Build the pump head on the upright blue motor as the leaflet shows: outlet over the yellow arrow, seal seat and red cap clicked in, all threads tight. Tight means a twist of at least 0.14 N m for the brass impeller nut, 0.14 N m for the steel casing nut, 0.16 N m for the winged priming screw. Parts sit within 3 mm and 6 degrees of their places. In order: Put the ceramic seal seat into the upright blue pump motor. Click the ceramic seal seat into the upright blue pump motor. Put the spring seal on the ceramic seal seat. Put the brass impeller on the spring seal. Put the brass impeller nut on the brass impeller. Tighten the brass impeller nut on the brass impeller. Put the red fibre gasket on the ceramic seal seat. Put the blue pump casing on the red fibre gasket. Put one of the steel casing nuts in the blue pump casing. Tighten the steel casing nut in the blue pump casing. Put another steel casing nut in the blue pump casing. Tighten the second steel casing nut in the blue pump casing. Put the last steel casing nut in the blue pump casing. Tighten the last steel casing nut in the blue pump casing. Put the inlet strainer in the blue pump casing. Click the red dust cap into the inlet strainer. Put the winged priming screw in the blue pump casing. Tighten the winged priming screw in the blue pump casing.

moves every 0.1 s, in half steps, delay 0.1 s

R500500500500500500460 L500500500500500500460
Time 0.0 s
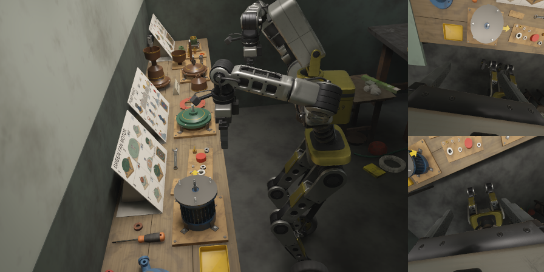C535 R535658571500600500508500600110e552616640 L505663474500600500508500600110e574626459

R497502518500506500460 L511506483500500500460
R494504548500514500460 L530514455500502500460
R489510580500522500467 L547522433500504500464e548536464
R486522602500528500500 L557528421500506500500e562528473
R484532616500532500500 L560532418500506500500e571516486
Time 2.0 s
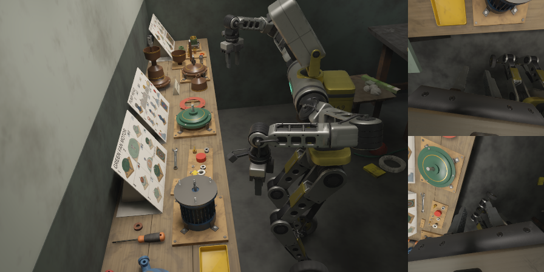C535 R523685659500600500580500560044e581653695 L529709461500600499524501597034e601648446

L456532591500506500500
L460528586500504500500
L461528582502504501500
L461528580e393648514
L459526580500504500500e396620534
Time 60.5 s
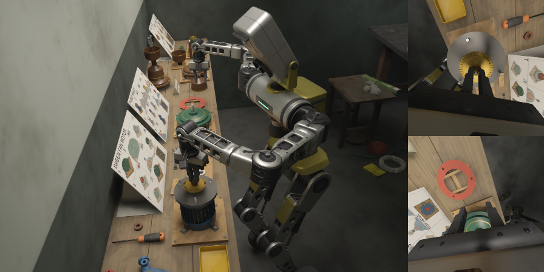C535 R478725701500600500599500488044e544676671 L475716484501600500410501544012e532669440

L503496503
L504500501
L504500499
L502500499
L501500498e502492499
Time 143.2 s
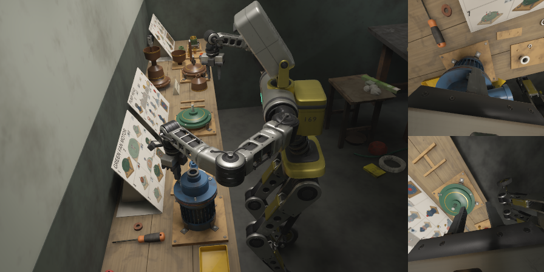C535 R498702662500600500597500474043e563672683 L459723496499600500546500589000e507669442

L481500501
L464500475
L471500452
L491500445
L509500469
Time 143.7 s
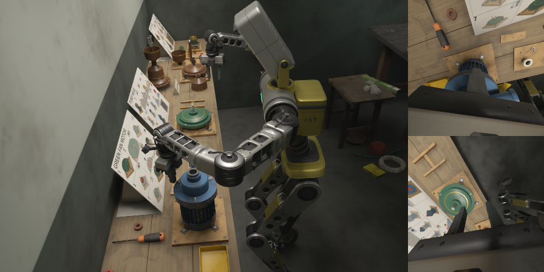C535 R498702662500600500597500474043e563672683 L454723490500600500546500589000e506669442

L516500501
L509500517
L499500516
hold
hold
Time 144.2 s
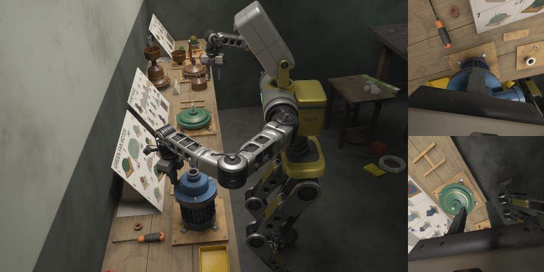C535 R498702662500600500597500474043e563672683 L456723490500600499546501589000e508670440

hold
L503500503
L505500506
L509500517
L515500527
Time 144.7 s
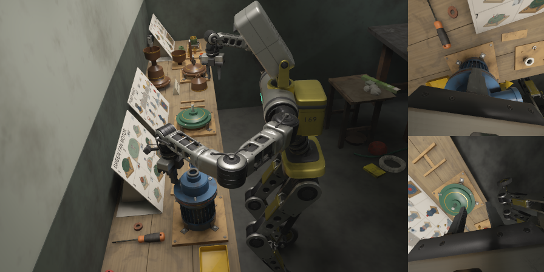C535 R498702662500600500597500474043e563672683 L456723491500600500546500589000e508670441

L502500521e488490511
L483500501e488492511
L479500471
L493502452
L509500469
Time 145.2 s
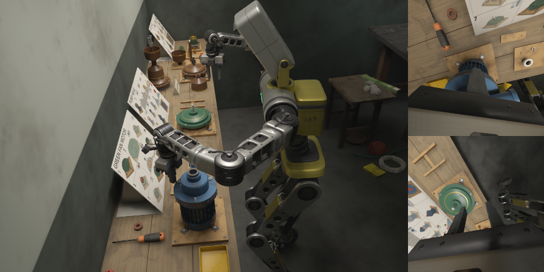C535 R498702662500600500597500474043e563672683 L454723490500600500546500589000e506669442

L516498501
L509500517
L499500516
L499500516
hold
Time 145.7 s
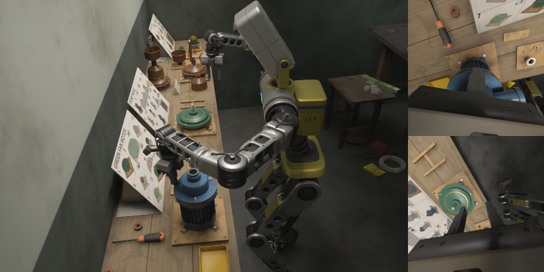C535 R498702662500600500597500474043e563672683 L456723490500600499546501589000e508669440

hold
L513500520
L515500534
L505500533
L489500516503500497524
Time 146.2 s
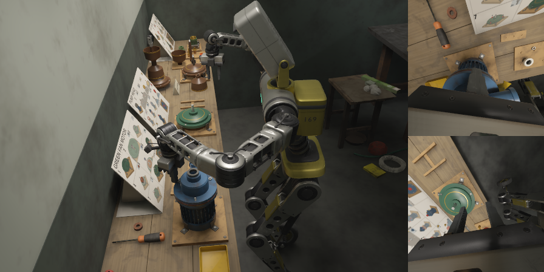C535 R498702662500600500597500474043e563672683 L457723494500600499546501589000e507669441

L482500499
L490502499500500500500
hold
hold
hold
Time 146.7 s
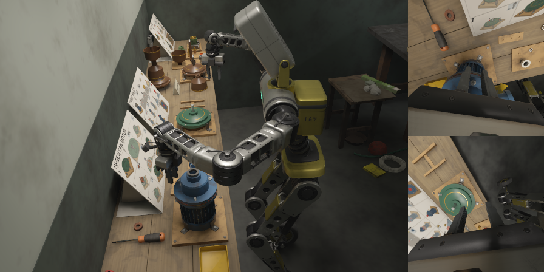C535 R498702662500600500597500474043e563672683 L454723494500600500546500589024e505669444

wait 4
L502500492500474500495
L507498485500452500500
L517500486500462500500
L524500490
L521500494
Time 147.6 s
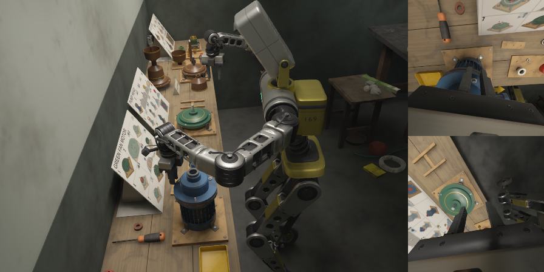C535 R498702662500600500597500474043e563672683 L456723492500600500524500597019e507670442

L514500496
hold
L502500501500500500481
L500500500
Le502492499
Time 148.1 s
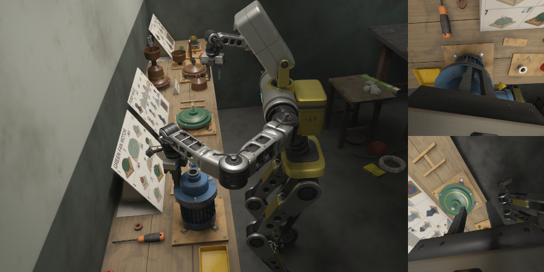C535 R498702662500600500597500474043e563672683 L459723492500600500523500597012e509670440

hold
hold
hold
L500500500500520500500
L499500502500542500500
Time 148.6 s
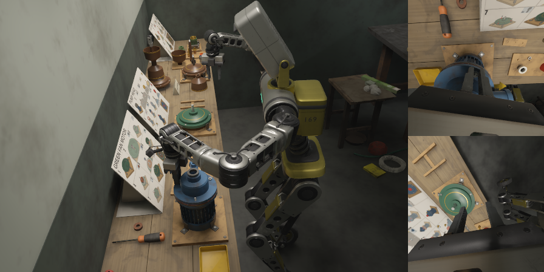C535 R498702662500600500597500474043e563672683 L459723492500600500523500597012e509669440

L499500502500552500500
L501500502500552500500
L502500501500552500500
L502500501500548500500
L500500500500532500500
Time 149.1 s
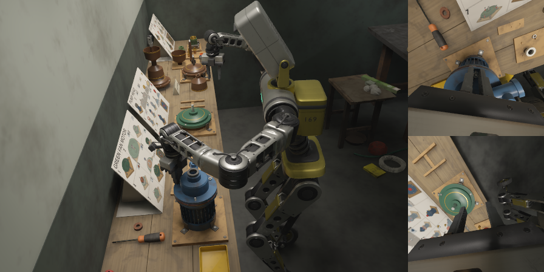C535 R498702662500600500597500474043e563672683 L459723492500600500561500579014e509670440

hold
hold
hold
L498500499500500500510
L498500499500500500505
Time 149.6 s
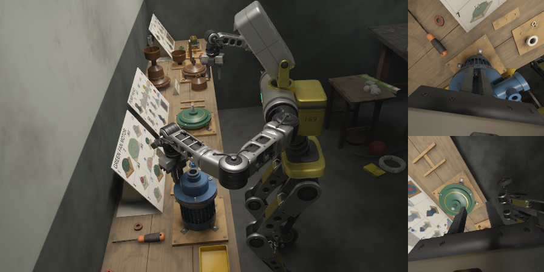C535 R498702662500600500597500474043e563672683 L459723492500600500571500570014e509670440

L500498500
hold
hold
hold
L500476500
L501452504500502500500
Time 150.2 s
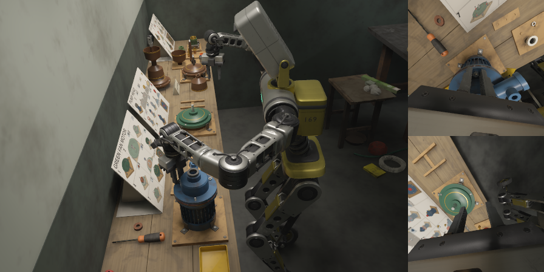C535 R498702662500600500597500474043e563672683 L459723492500600500571500570019e509670440

L501444525500518500500e485472516
L503450551498536499500
L508464584498552499500
L511478610500560500500
L511498624500564500500
